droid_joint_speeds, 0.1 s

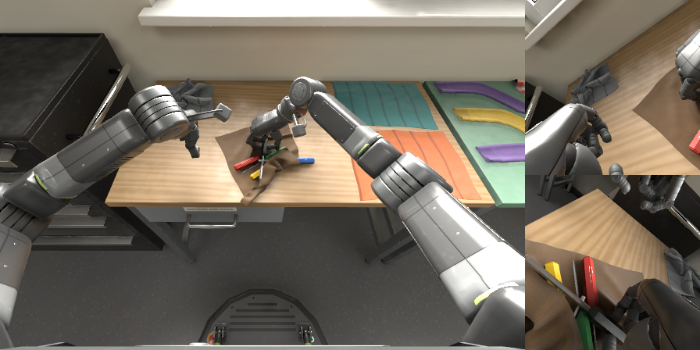R joints 63 10 -54 53 79 -71 -57, 573 -3 786, 0 0 -100, 8 100 0, 7, tips 18 30 107, 18 61 108, 6 43 74, -10 40 66, -21 39 60. L joints 57 39 -55 115 32 -95 66, 500 170 882, 0 -1 -100, -99 -17 0, 16, tips 17 -25 106, 17 -69 108, 6 -44 74, -10 -40 66, -22 -39 59. Torso joints 261. Base. Head 0 52. Camera 101 1 1338, 56 0 -83, 0 -100 0

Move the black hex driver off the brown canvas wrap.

[0.00, 0.00, 0.00, 0.00, 0.00, 0.00, 0.00, 0.94, 0.000, 0.012, -0.008, 0.000, -0.003, -0.016, 0.000, 0.000, 0.000, 0.000, 0.000, 0.000, -0.003, 0.001, -0.013, 0.00, 0.00, 0.00, 0.00, 0.00, 0.00, 0.00, 0.83, 0.000, 0.000, 0.000, 0.000, 0.000, 0.000, 0.000, 0.000, 0.000, 0.000, 0.000, 0.000, 0.000, 0.000, 0.000, 0.000, 0.000, 0.000, 0.00, 0.00, 0.00]
